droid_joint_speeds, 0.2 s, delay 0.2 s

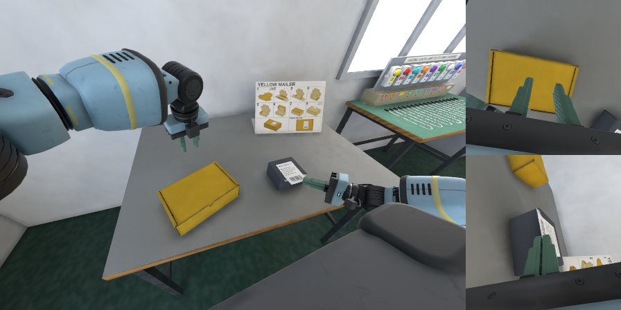R joints 52 93 -81 103 47 44 -62, 415 -432 82, 78 60 -17, 24 -2 97, 1. L joints 131 -7 -109 56 104 -81 75, 594 -50 240, 21 6 -98, 26 -97 -1, 32. Torso joints 437. Base. Head -22 42. Camera 174 -31 555, 69 -28 -67, -38 -93 0

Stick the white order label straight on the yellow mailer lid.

[0.04, 0.30, 0.12, 0.29, -0.02, -0.10, 0.15, 1.00, 0.01, 0.01, 0.00, 0.03, 0.00, 0.00, 0.01, 0.71, 0.001, 0.000, 0.000, 0.00, 0.00, 0.00]
